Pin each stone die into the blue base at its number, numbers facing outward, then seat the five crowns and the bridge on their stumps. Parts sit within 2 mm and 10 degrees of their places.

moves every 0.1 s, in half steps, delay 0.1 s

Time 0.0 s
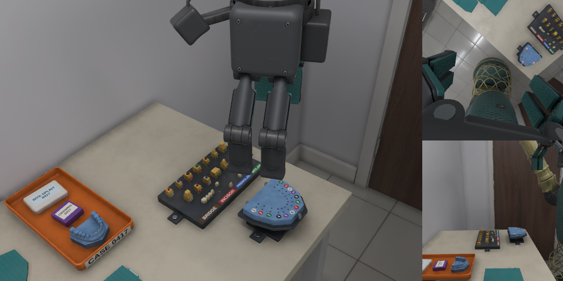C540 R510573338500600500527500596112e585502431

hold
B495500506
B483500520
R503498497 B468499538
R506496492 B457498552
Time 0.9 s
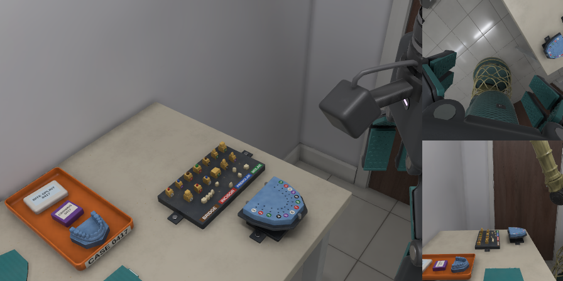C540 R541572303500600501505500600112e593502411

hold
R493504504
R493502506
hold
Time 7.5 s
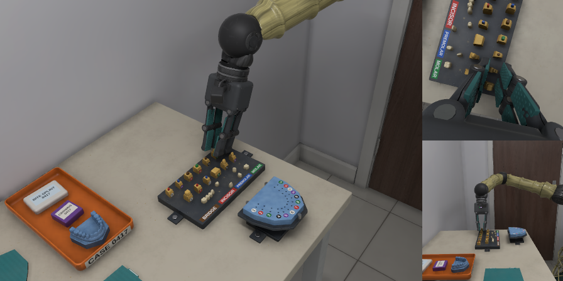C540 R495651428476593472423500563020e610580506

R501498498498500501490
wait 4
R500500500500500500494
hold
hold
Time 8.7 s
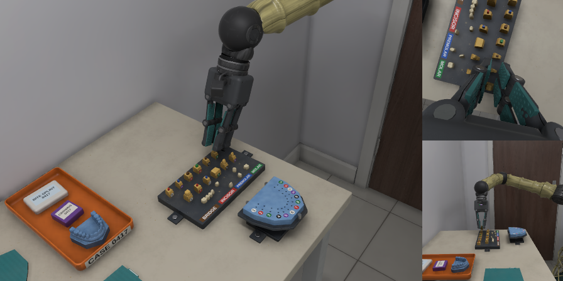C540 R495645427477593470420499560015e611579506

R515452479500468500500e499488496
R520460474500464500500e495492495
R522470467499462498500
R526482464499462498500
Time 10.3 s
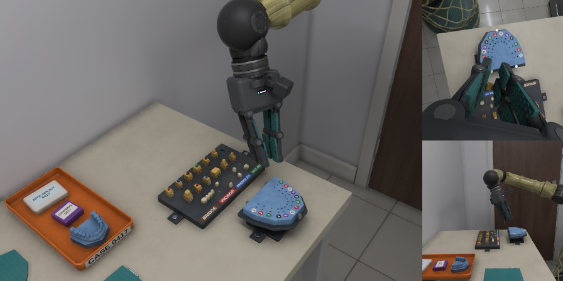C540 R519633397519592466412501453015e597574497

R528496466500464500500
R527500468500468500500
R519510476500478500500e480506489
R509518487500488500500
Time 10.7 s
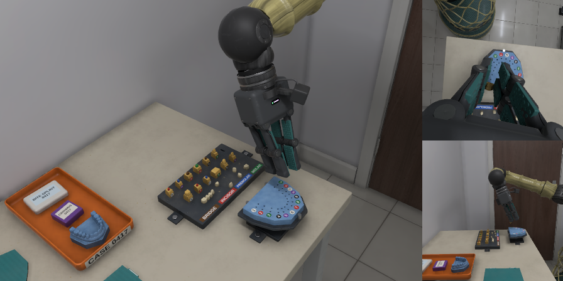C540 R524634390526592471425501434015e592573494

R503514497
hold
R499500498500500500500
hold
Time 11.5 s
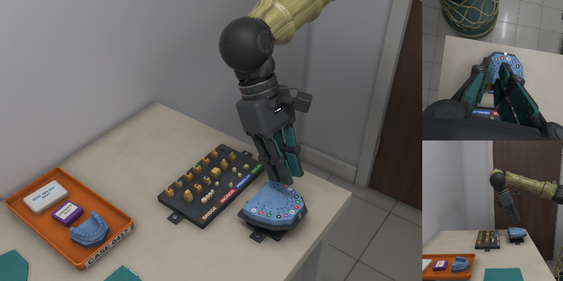C540 R525637390527592471426501433015e591574494

R499508498
R499506498
R500506500
R502506499
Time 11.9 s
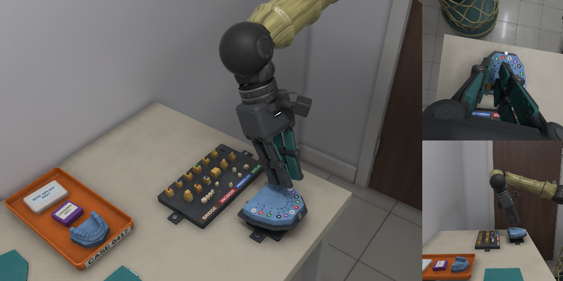C540 R525638390527592471426501433015e590574494

R502504499
R499504498
R499504498
R502508499
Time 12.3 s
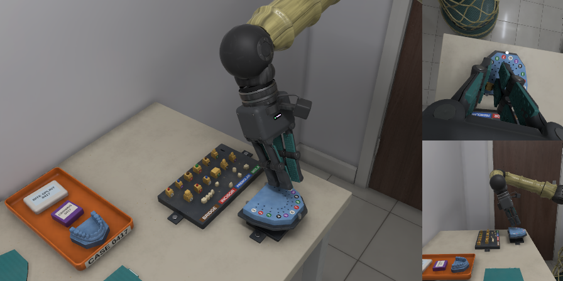C540 R525639390527592471426501433015e590575494

R502512499
R499512498500498500500
R499510498
hold
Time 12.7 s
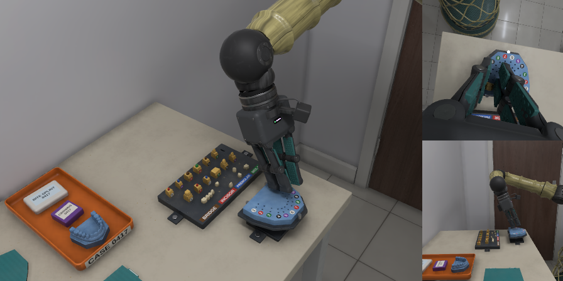C540 R525642390527592472427501432015e590575494

hold
R502502499500500500510
R502502499500500500505
hold
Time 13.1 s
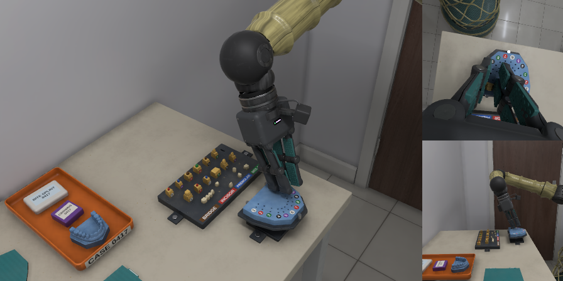C540 R525642390527592472427501432025e590575494

hold
R499496498
R499482498
R498468501500502500500
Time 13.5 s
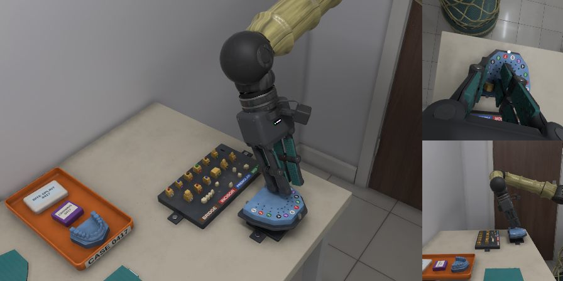C540 R525641390527592472427501432020e590575494

R491464504500512500500
R479470508500524500500
R466482513500532500500
R459494517500536500500e508504506
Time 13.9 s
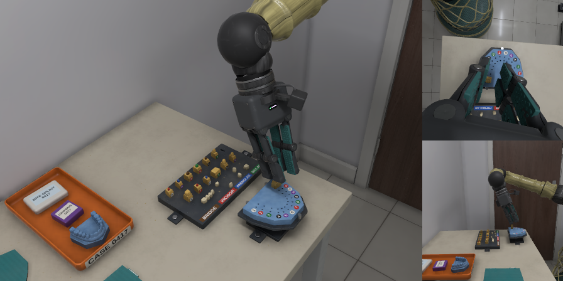C540 R520634392522592468417501444021e593572494

R457498518501536502500e506506507
R458498519502536501500e508502506
R458500519500538500500
R456500520500538500500
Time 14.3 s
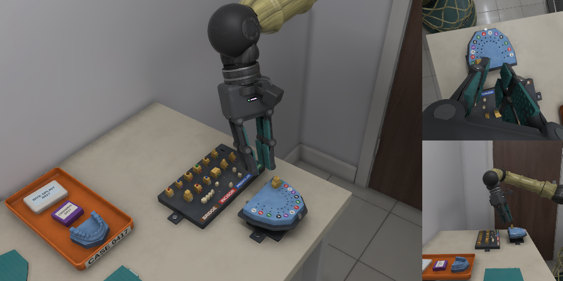C540 R511634396513592464405501470020e594573496

R456498520501538502500
R458498519501538502500
R458498519500538500500
R456500522500538500500
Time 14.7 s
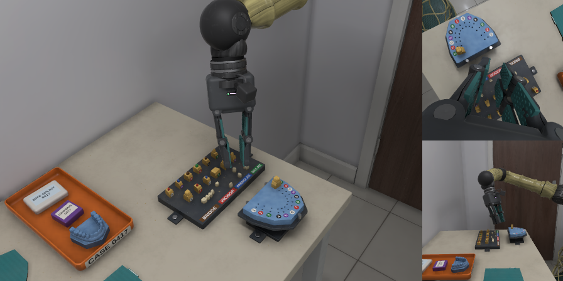C540 R501634401502592462400501498020e595572496

R456500520501538502500
R458498521502538501500e499496498
R458500521502536501500
R458504521501536502500
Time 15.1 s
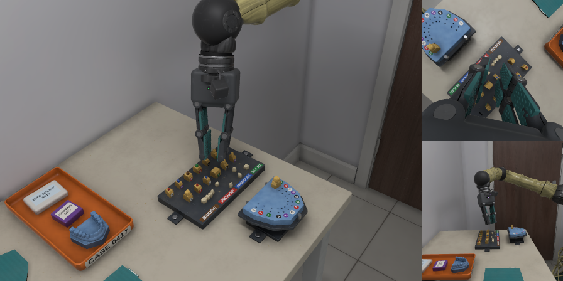C540 R491635406491593464404501527021e595570495

R461510518501538502500
R467520517500538500500
R471532514500536500500
R476538512501534502500
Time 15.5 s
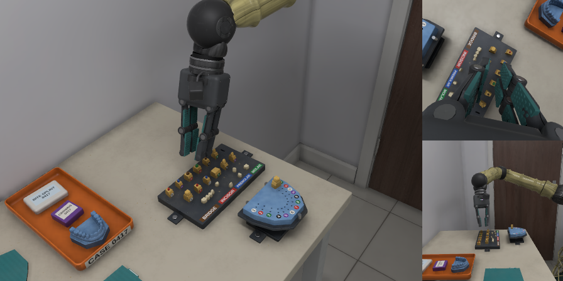C540 R484639410481593468415501552020e594568494

R486536508501526502500e496504499
R493528504500516500500
R497516503
hold
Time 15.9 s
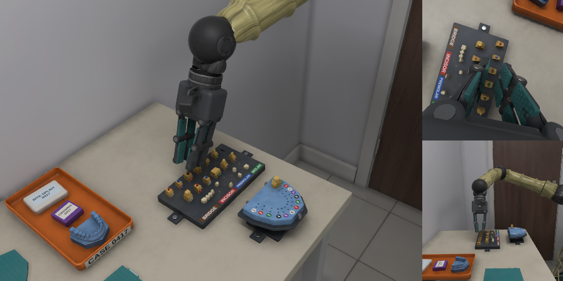C540 R481645411476593471423500564020e593569494

hold
R502512499
R500526500
R500528500
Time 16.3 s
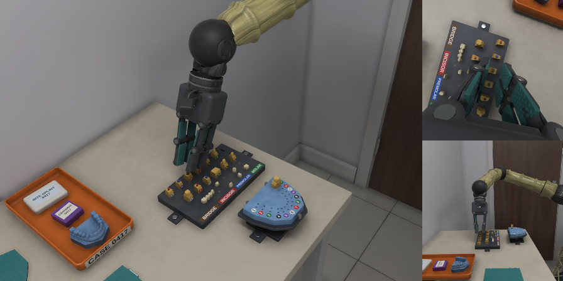C540 R481648412476593471423500563021e593570494

R500520500
R499510498502498501500
hold
R501500498500500500500
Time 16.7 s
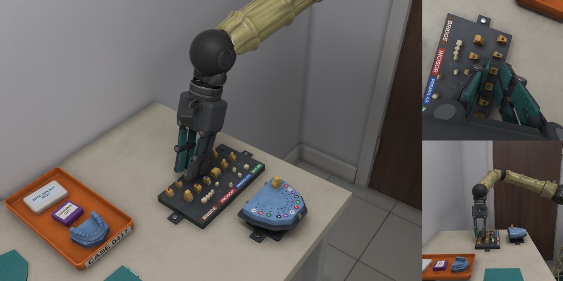C540 R481651412476593471422499563020e592570493

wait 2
R500498500
hold
R500498500
hold
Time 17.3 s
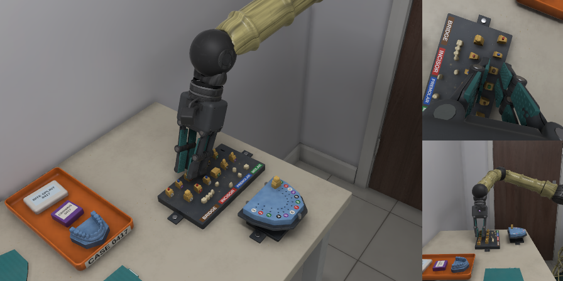C540 R481651412476593471422500563020e592570493

R500498500
hold
hold
R499500498500500500489
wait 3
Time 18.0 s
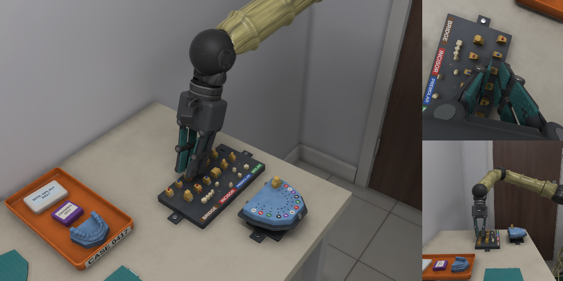C540 R481651412476593471422500563015e592570493

hold
R500498500500500500493
hold
hold
R500484500
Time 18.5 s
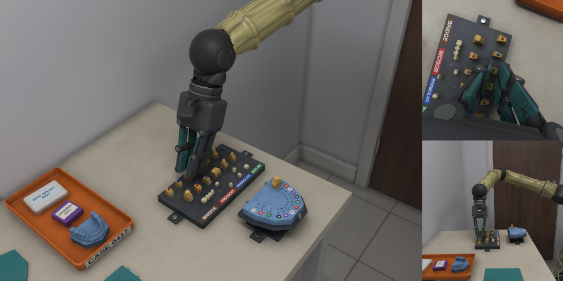C540 R481651412476593471422500563015e592570493

R502466499500498500500
R509450494501490502500e509494504
R518442489502478499500e509496504
R523440486502470499500e509496504
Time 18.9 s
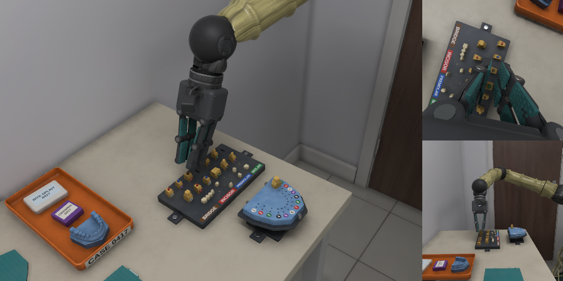C540 R483641411478593469417499556015e594569494

R528442482500464500500
R536456478499462498500
R539470475499462498500
R542482472499462498500
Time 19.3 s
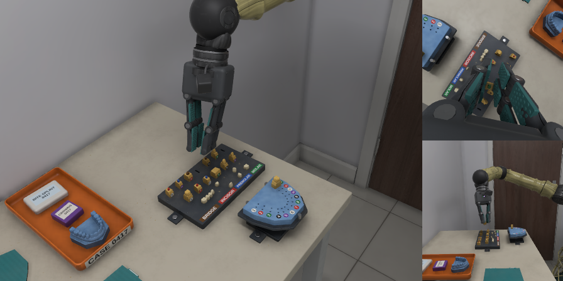C540 R491631406489593464404500528015e596568495

R548490471499462498500
R550496470500462500500
R550500470500462500500
R551500472499464498500e500514506
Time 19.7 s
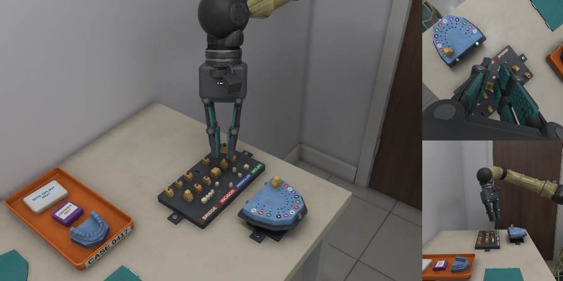C540 R501630400498593463400500503015e596569495

R551500472499464498500
R551500472499462498500
R553500472500462500500
R551500472500462500500
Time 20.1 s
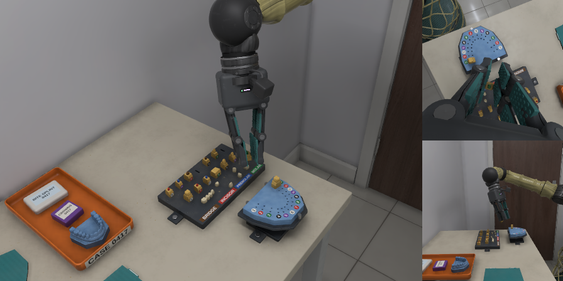C540 R512630394509593464403500475015e596571496

R551500474499462498500
R549500475499464498500
R549502475499464498500
R538516480500470500500e486510495
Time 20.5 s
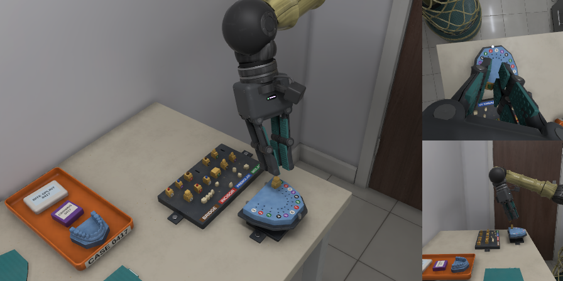C540 R523630389520592467414500449015e594570495

R525532485500478500500
R511536493
R503528497
R502516499
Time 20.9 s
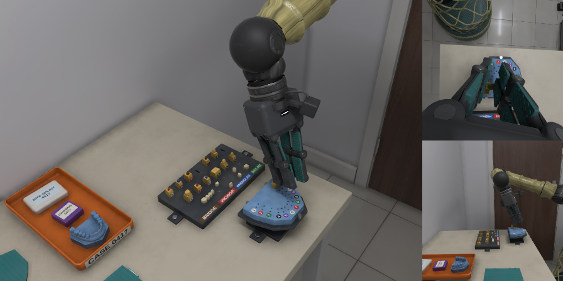C540 R526637387523592469419500441015e592573494

R500506500500500500500
hold
hold
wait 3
R498502501
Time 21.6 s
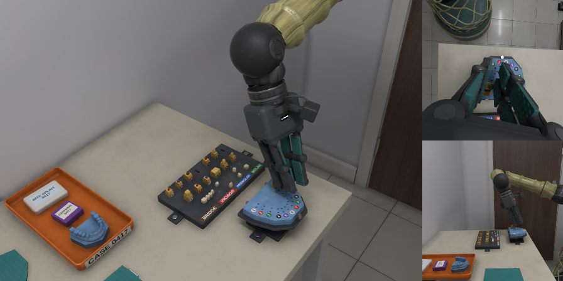C540 R526638387523592469419500441015e592573495

hold
R498504501
R500504500
R500504500
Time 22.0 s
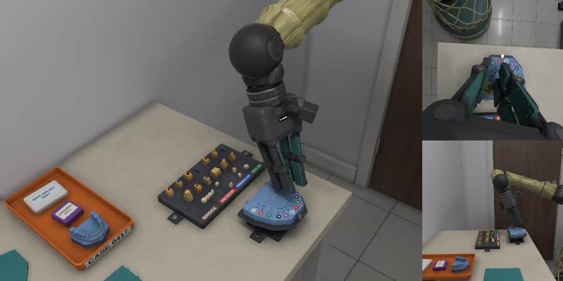C540 R526639387523592469419500441015e592574495

R500504500
R500508500
R502512499
R502512499
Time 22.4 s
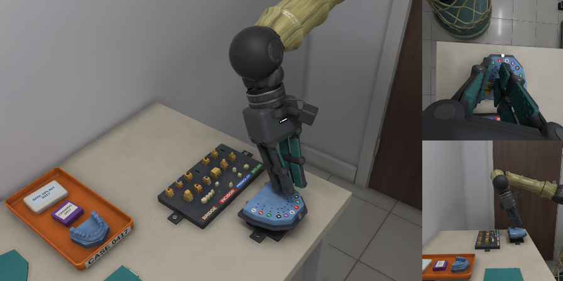C540 R526641387523592469420500441015e592574495

R502508499
hold
hold
R502500499502500499510
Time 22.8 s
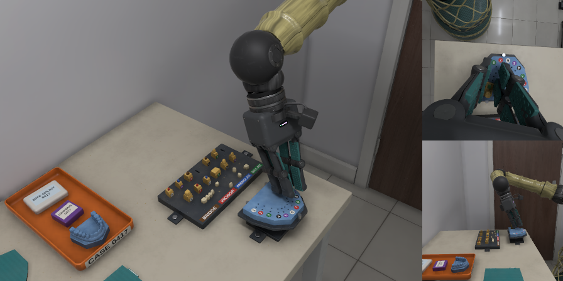C540 R526642387523592469420500441015e592574495

R502500499502500499505
hold
hold
R499498498
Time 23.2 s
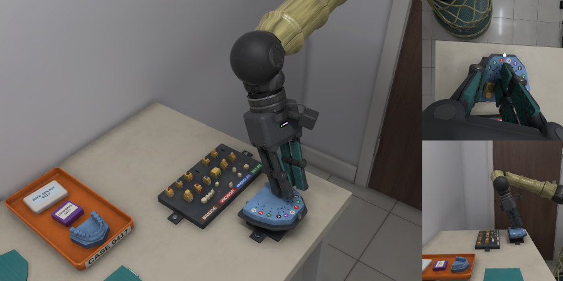C540 R526642388523593470420501441020e592574495

R499486498
R498472501500502500500
R492464502500510500500
R483468505500518500500
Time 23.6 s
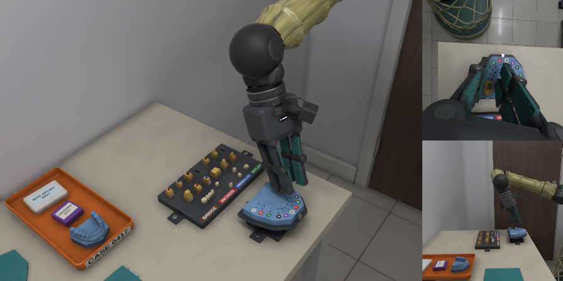C540 R525637388522593469418501443020e593572494

R471480508500526500500e507500504
R461492510500532500500
R458500513500536500500
R460500513500536500500
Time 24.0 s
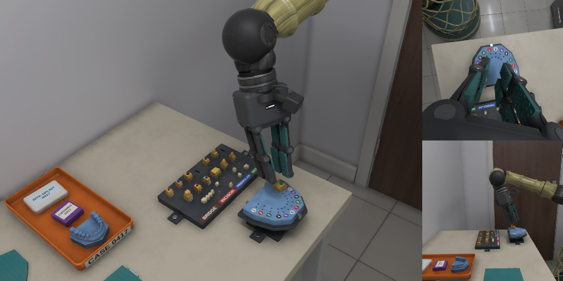C540 R518634390514593465407501464020e594572495

R460498513501536502500
R458500513501536502500
R458500513500534500500
R458498515500534500500e502500501
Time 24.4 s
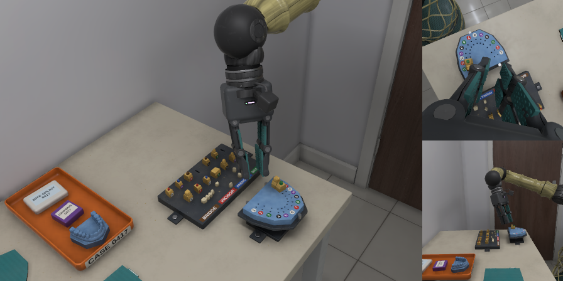C540 R508634393505593463401501490020e595570495

R460498515501536502500
R460500515501536502500
R458498513501536502500
R458500513500534500500
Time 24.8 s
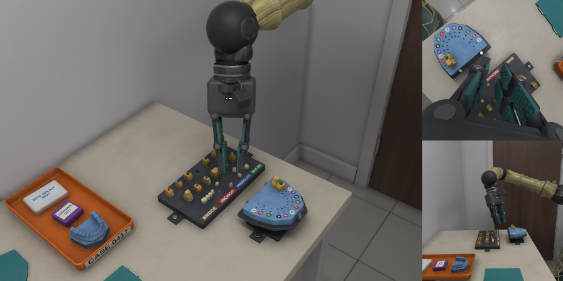C540 R499634397494593463401500517020e595569494

R460502515500534500500
R463506516501536502500e497494497
R467514515501536502500
R470522512500534500500
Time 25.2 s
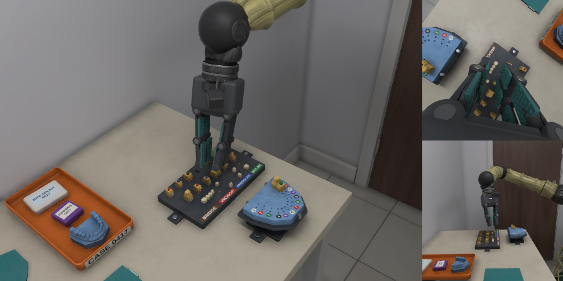C540 R491636400484593466410500543020e594567493

R473532509500534500500
R479536508501530502500
R489534505501522502500
R495526503500514500500
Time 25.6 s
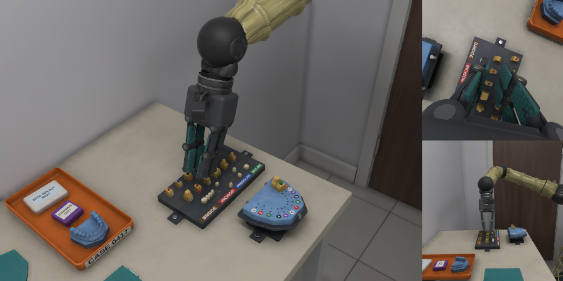C540 R486643402477593470421500561020e593565492

R496514501
hold
hold
hold
R500512500e499508502
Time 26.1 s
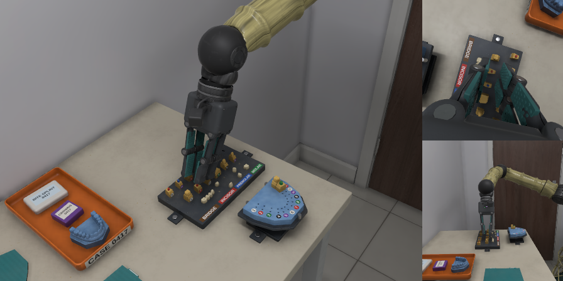C540 R486645402476593471423500563020e592565491

R500526500e494512502
R500528500502502499500e494510502
R502520499
R501510498500500500500
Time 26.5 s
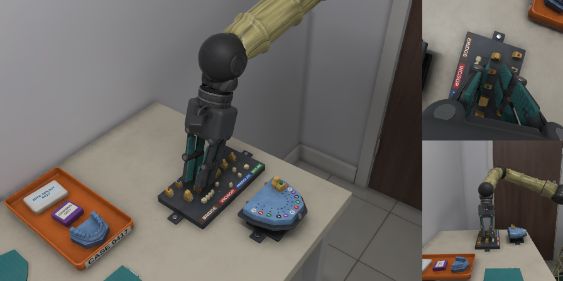C540 R486650403476593472423500564020e591568491

R501504498
hold
hold
R500498500500500500489
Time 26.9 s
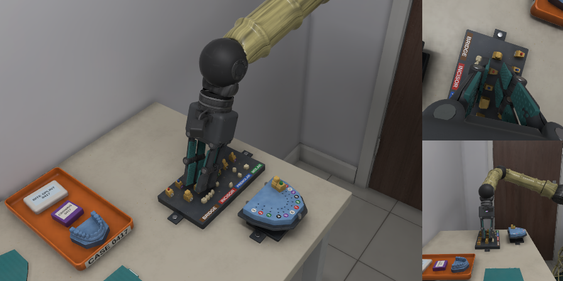C540 R486651403476593471423500564020e591568492

hold
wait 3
R501500498500500500494
hold
hold
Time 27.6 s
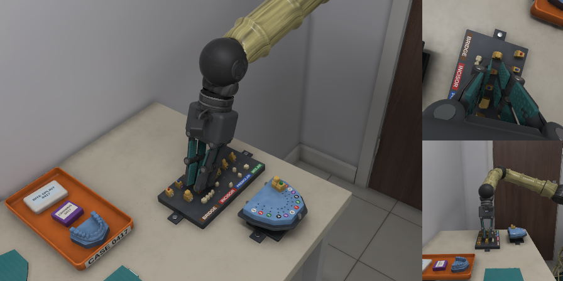C540 R486651403476593471423500564015e591568492

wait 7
R499486498
R501468498500498500500
R509452494500490500500
R514444492500480500500
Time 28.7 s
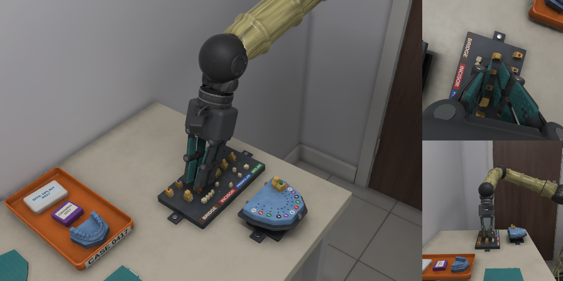C540 R486647402477593471422500562015e592566492

R520442489500470500500
R526446487500464500500e508504506
R531456484500464500500e506508507
R537468482500464500500e503508505
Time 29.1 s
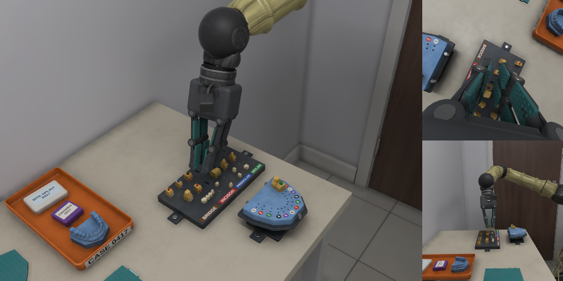C540 R491635400484593466410500543015e595566493

R541480481500464500500
R542488479499462498500
R546494478499462498500
R548498477500464500500
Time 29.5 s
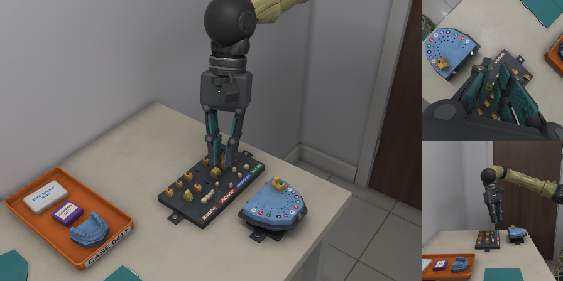C540 R500631396494593463401500516015e595567494

R548498479500464500500
R548498479502462499500
R548500479501462498500e494510502
R548500479499464498500
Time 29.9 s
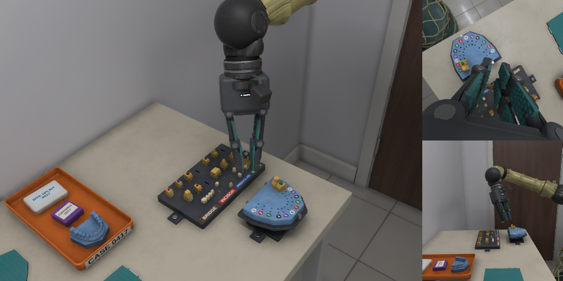C540 R511630391504593463401500488015e595569495

R547502481499464498500
R547500481500464500500
R548500479500464500500
R546504480500464500500
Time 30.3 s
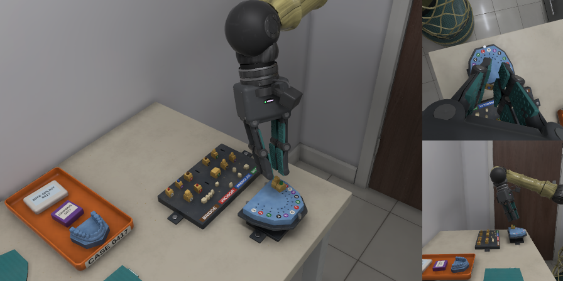C540 R521631387514593466408500461015e594569494

R534518487499470498500
R523532492499480498500
R511536495500490500500e490518501
R503530497
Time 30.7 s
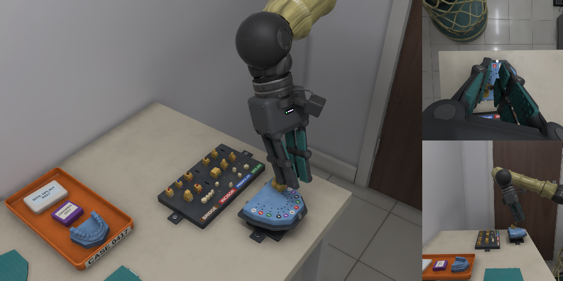C540 R528635384521593469417500444015e592572494

R500516500
R500504500
hold
hold
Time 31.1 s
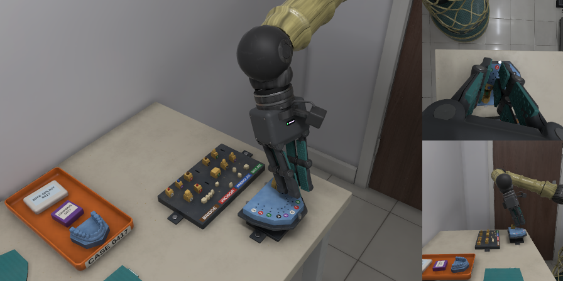C540 R528638384521593469417500444015e592573494

hold
R500500500502500499500
R498502501
R498504501
R498504501
R500504500
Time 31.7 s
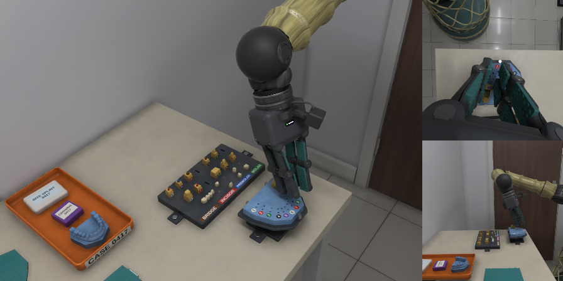C540 R528639385521593470417501444015e592573494

R499504498
R499506498
R502510499
R502510499
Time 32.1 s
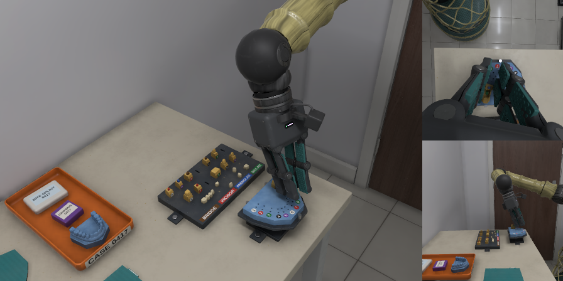C540 R528640385521593470417501444015e591573494

R500510500
hold
R500500500
hold
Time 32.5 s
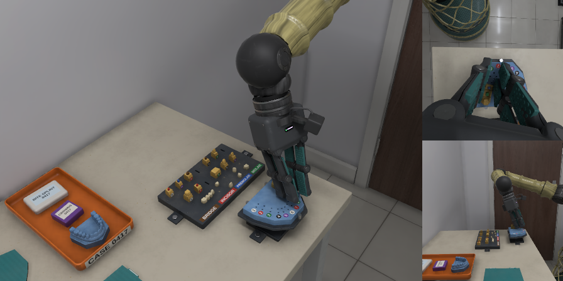C540 R528642385521593470417500444015e591573494

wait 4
R502500499500500500510
R502500499500500500505
hold
hold
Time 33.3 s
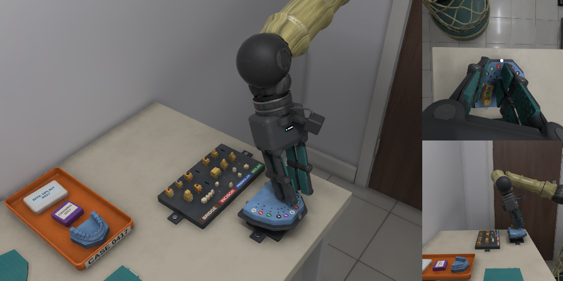C540 R528642385521593470417500444020e592573494

hold
R499488498
R499474498
R492466500500506500500
